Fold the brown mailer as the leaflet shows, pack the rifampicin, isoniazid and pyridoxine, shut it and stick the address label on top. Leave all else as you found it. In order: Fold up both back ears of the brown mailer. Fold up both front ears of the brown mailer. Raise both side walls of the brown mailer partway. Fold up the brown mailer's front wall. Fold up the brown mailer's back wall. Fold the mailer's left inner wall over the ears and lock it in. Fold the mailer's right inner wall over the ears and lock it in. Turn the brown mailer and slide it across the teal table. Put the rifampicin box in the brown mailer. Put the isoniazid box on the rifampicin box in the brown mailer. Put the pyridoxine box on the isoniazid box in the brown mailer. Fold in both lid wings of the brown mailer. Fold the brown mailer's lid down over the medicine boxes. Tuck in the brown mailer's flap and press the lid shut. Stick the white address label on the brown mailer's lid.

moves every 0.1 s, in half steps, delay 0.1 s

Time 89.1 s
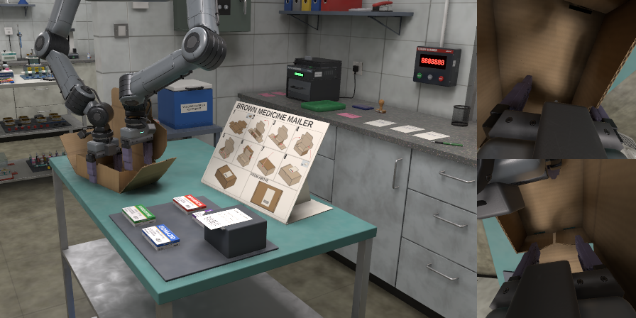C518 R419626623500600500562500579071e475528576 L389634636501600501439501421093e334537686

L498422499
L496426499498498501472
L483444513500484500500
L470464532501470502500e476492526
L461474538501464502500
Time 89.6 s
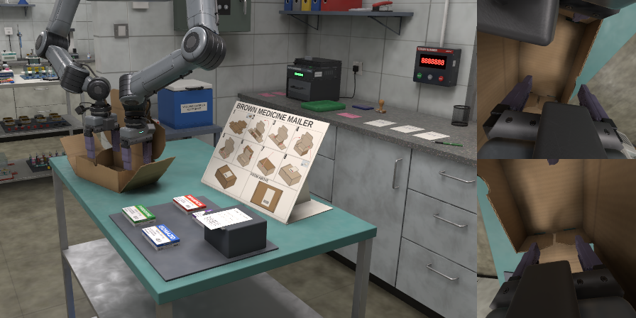C518 R418626624500600500561500579071e475528576 L385617639500600500449500414082e331536693

L464476540500464500500
L465474537500464500500
L466476541502464499500
L466478539500464500500
L463480538500464500500
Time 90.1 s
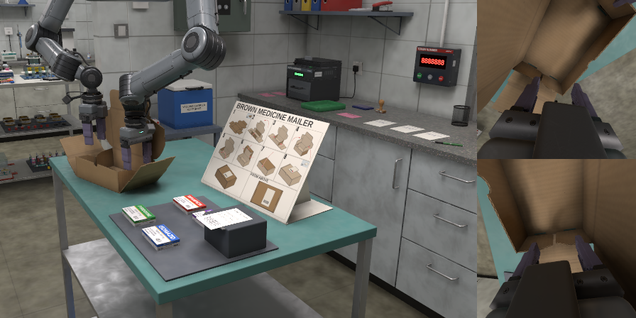C518 R418626624500600500561500579072e475528576 L377611649500600500478500403065e319529700

L462484540500464500500
L462488540501464502500
L460494541501464502500e463464538
L457500540500462500500e462458542
L457502540502462499500e460456543
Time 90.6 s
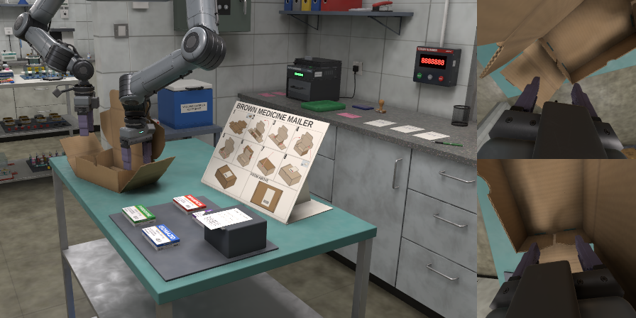C518 R418626624500600500561500579072e475528576 L365608662500600500516500401065e307519709

L457500540500464500500
L457502540500464500500
L457502540500464500500
L457502540500464500500
L457502540499464498500
